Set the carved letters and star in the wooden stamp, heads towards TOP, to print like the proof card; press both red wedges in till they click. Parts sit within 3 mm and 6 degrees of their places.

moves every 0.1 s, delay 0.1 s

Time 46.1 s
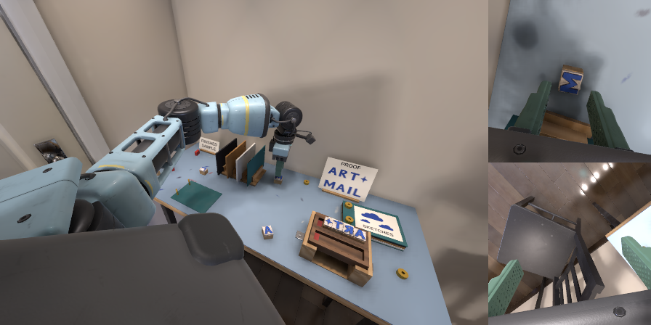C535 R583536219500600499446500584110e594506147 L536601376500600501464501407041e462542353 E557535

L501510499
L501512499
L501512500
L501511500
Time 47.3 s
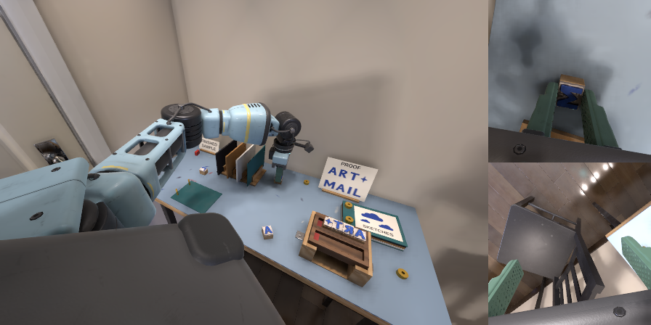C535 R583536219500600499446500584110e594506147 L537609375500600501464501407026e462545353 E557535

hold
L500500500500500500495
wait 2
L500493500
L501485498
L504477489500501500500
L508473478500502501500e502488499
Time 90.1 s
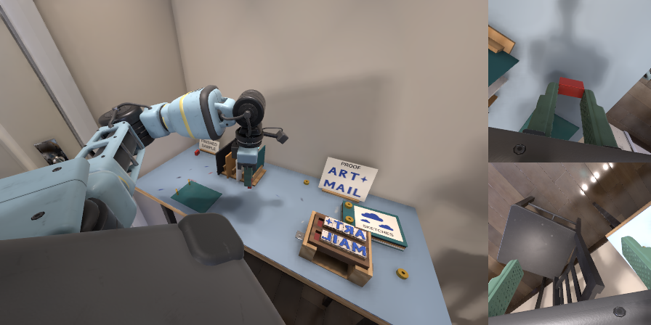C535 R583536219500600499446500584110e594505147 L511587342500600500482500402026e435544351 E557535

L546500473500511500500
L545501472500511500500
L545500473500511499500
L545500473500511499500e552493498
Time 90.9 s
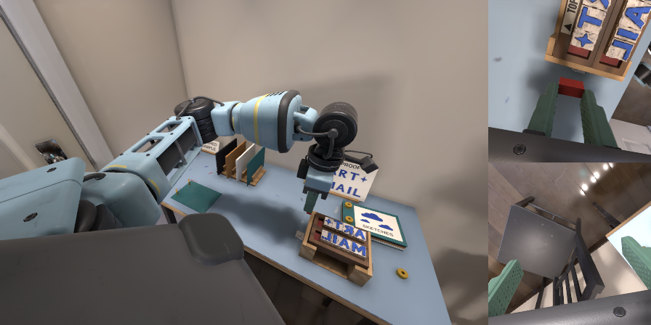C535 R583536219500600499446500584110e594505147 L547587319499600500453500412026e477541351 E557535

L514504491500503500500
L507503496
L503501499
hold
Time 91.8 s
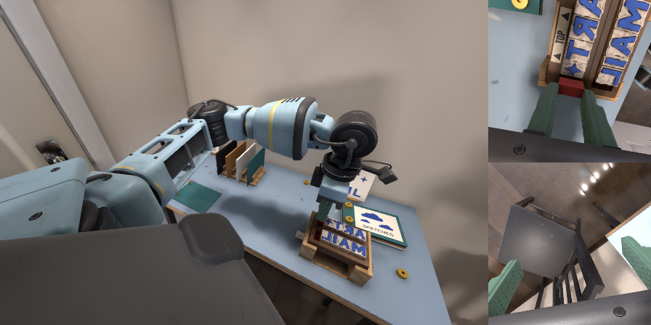C535 R583536219500600499446500584110e594505147 L551590317500600500450501414026e481543350 E557535

L500509499
L501508500
L501507500
L500506500
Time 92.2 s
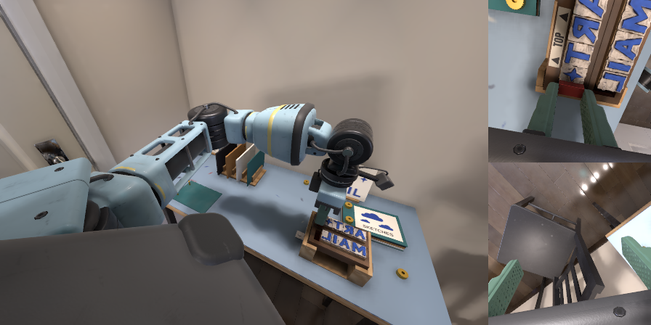C535 R583536219500600499446500584110e594505147 L552594316500600500450501414026e481544350 E557535

L499505500
L499504500
L499503500
hold
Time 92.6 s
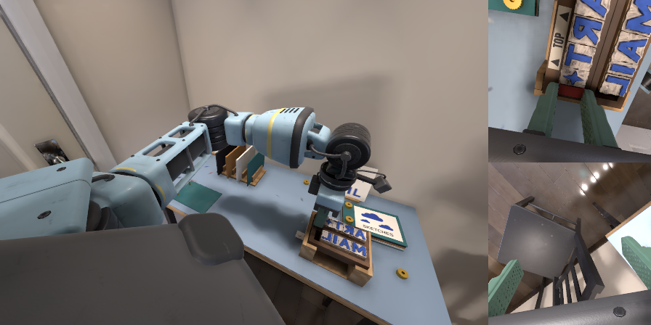C535 R583536219500600499446500584110e594506147 L551595316501600501450501414026e481545350 E557535

hold
L500505500
L500508500
L499511500
L499514500
L499515500
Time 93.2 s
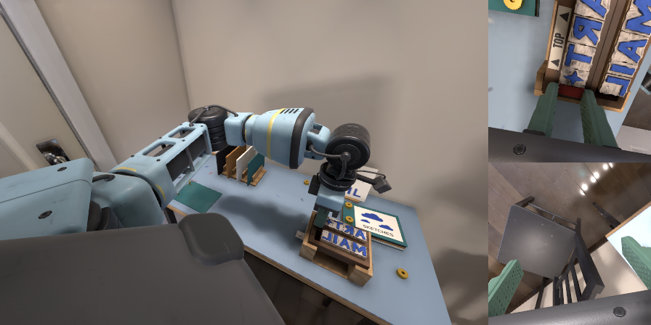C535 R583536219500600500446500584110e595506147 L552596317502600501450502414026e481546350 E557535

L499516500
hold
L499516500499500502500
hold
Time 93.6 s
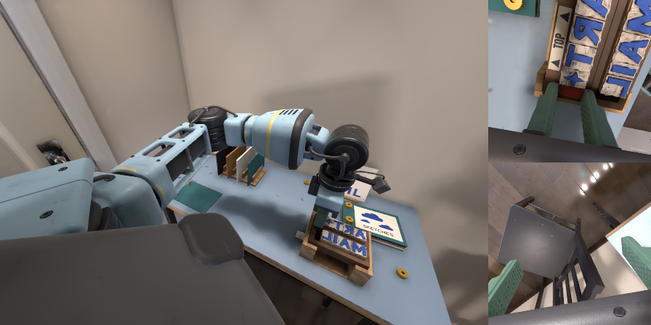C535 R583536219500600500446500584110e595506147 L552596317502600501450502414026e481546350 E557535

hold
L499510500
L499506500
L499503500
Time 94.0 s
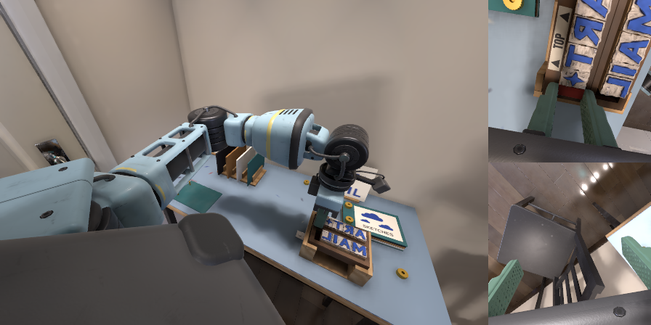C535 R583536219500600499446500584110e595506147 L552596317501600500450501414026e481546350 E557535

L499500500
L499497500
L499496500
hold
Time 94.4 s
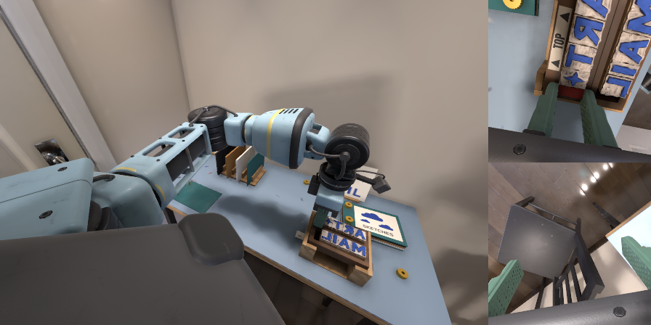C535 R583536219500600499446500584110e594505147 L551595316500600500450500414026e481545350 E557535

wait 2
L500500499
L500502500500500500510
L500502500500500500507
hold
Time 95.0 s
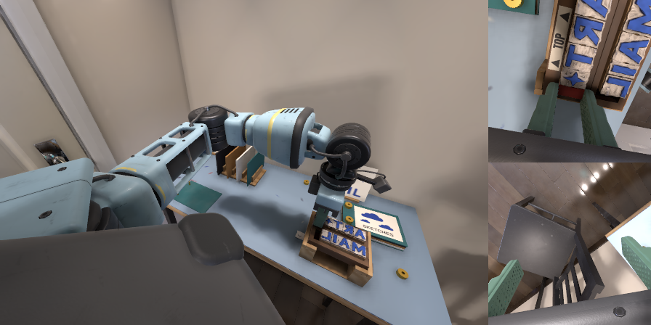C535 R583536219500600499446500584110e594505147 L551596317500600501450501414034e481545350 E557535

hold
L500499500
L500493500
L500487500
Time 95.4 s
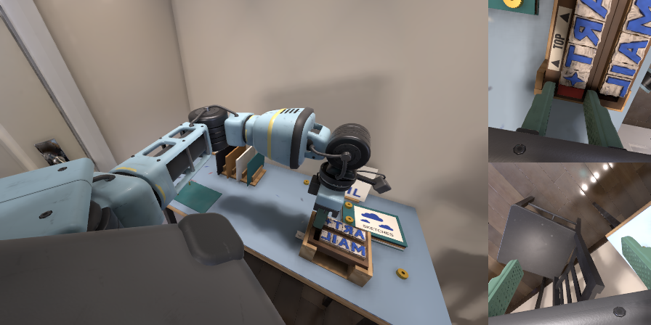C535 R583536219500600499446500584110e594505147 L551594317500600501450500414033e481545350 E557535

L500483500499498500500e499489500
L498481502499495500493
L491481509500492499500
L484484516500491499500
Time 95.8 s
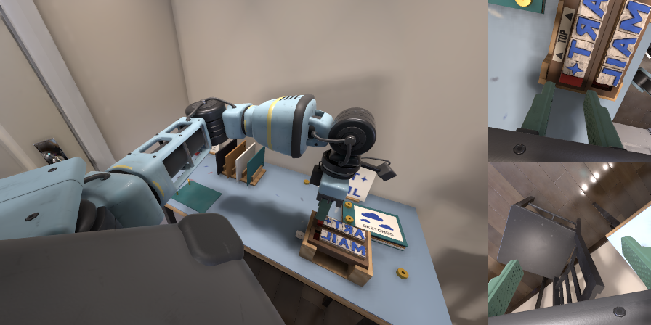C535 R582535219500600499446500584110e594505147 L550586318501600500456500410026e479540350 E557535

L480489520500490500500
L479493522500490500500
L474493527500488499500
L468493533500485499500
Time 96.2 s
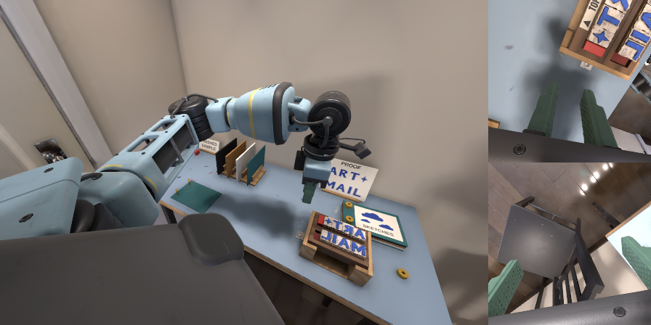C535 R582535219500600499446500584110e594505147 L540582328502600500471500404026e466540353 E557535

L464494536499484499500
L464497536499484500500
L465499536500484500500e458502498
L465500536500484499500e460500496
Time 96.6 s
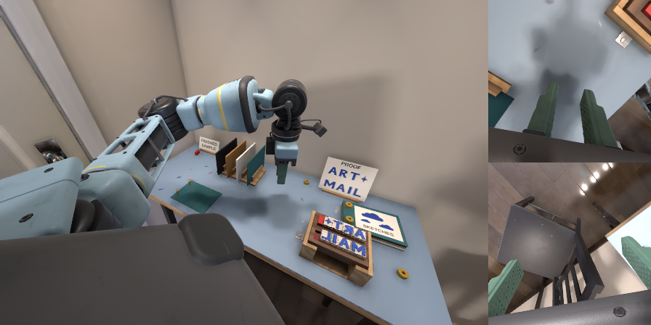C535 R583535219500600499446500584110e594505147 L527580342503600499492500400026e452541353 E557535

L464500537500483499500
L464500537500483499500
L465500537501484499500
L465500536501484500500
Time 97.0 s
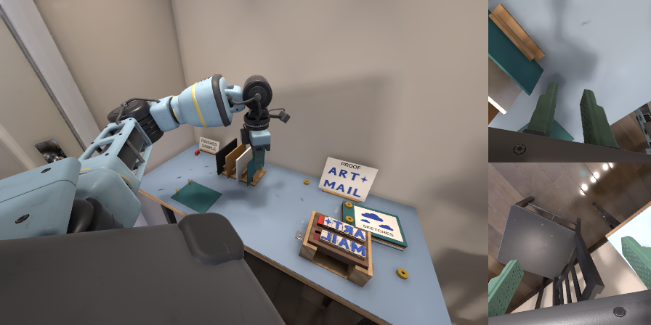C535 R583536219500600499446500584110e594506147 L511580358505600500517500401026e435543351 E557535

L464500536500484500500
L464500537500484499500
L464500537501484499500
L465500536501483500500
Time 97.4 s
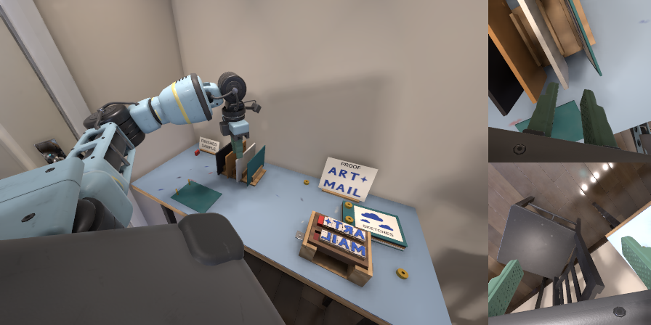C535 R583536219500600499446500584110e594505147 L496580375506600502540499409026e424544347 E557535

L465500536501483500500
L465500537501484499500
L464501537501484499500
L464501537501484499500
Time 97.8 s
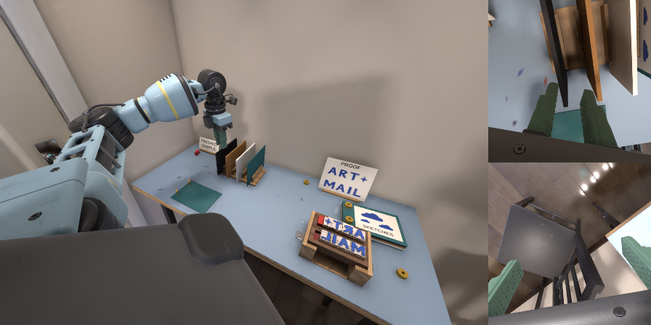C535 R583536219500600499446500584110e594505147 L480580391506600504562500421026e417545344 E557535

L465504536501484500500
L466509536501484500500
L467515535501484500500
L468520534501483500500
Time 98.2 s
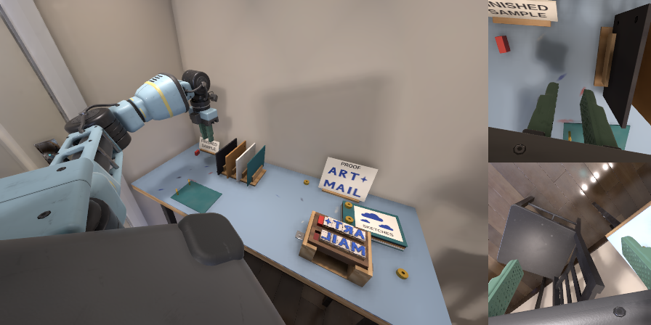C535 R583536219500600499446500584110e594505147 L463584408505600506581500441026e416545343 E557535

L469524533501483499500
L470525532502484500500
L472525529502485500500
L477524525501487500500
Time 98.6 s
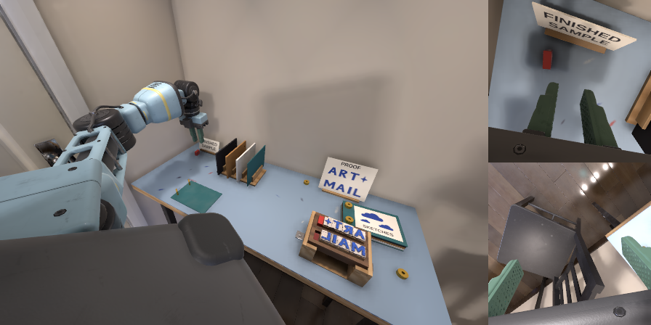C535 R583536219500600499446500584110e594505147 L450595422504600509593500463026e420546345 E557535

L486520517501490500500
L495516508501495500500
L499509502501498500500
L500503500
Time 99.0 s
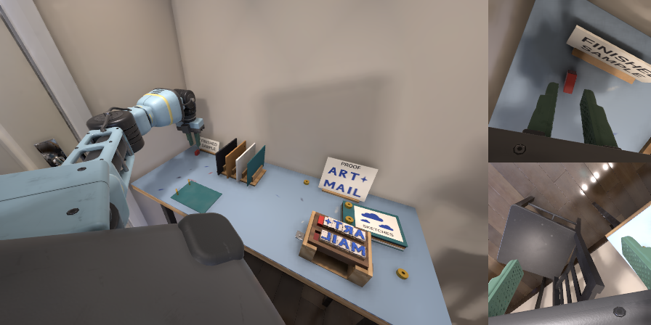C535 R583536219500600499446500584110e594505147 L446601427503599510596500472026e423547346 E557535

hold
hold
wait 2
L501499500
hold
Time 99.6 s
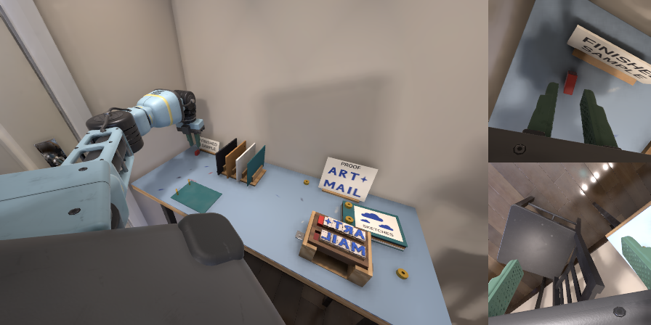C535 R583536219500600499446500584110e594505147 L446602427503599510596500472026e423547346 E557535

hold
hold
L494501495494504502505
L489501490490511504500
L492501492493526503500
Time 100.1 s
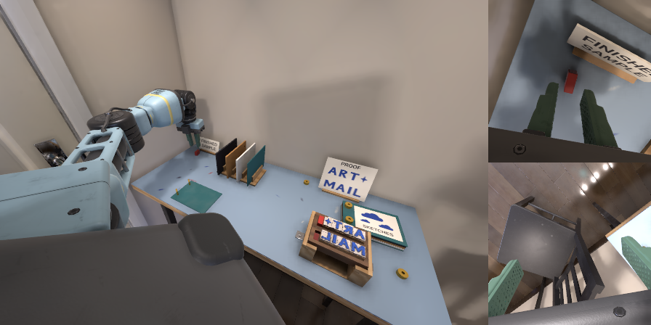C535 R583536219500600499446500584110e594505147 L445602425501600504595500468031e426548348 E557535

L497501497498540501500
L499500499500546501500
L500500500500548501500
L500500500500548500500
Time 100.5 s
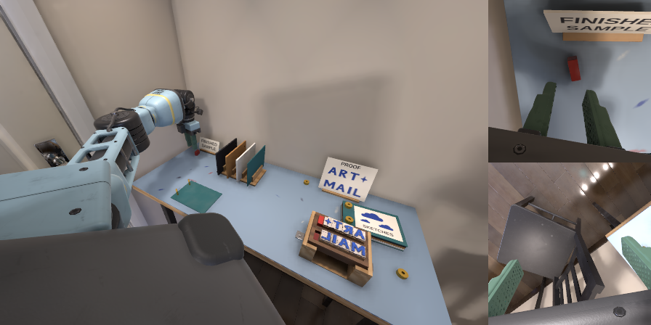C535 R583536219500600499446500584110e594505147 L443602424500600500568500426031e426548348 E557535

L500500500500548500500
L500500500500547500500
L501500501500544500500
L504500507500532500500
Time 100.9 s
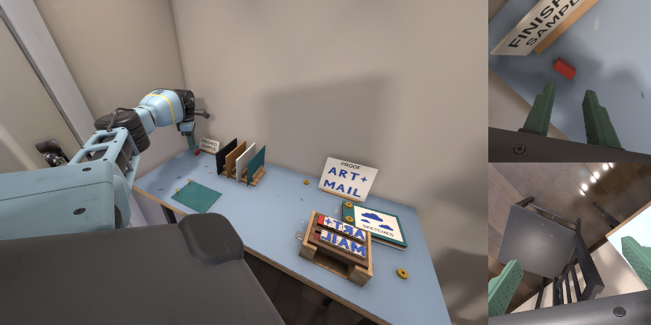C535 R583536219500600499446500584110e594505147 L443602424500600500495500400031e427548348 E557535

L506500512500520500500
L506500509500510500500
hold
L499500501
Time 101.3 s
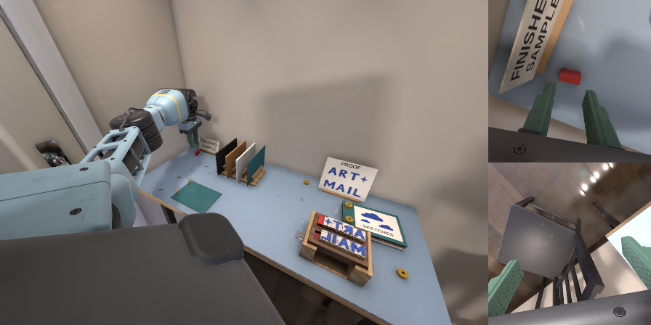C535 R583536219500600499446500584110e594505147 L445602427500600500469500405031e434549350 E557535

hold
hold
L501500500
hold
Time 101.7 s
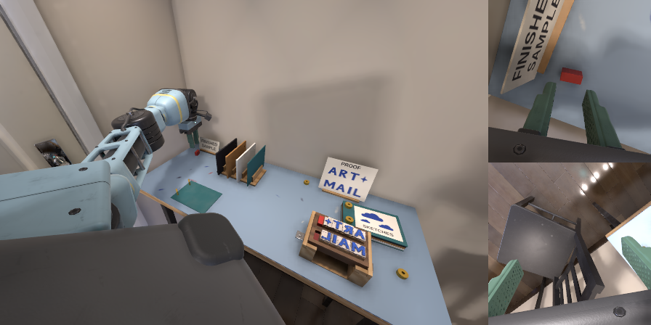C535 R583536219500600499446500584110e594505147 L445602427500600500469500405031e434549350 E557535

L500501500500500500504
L500502499
L501504499500499501500
L500507500
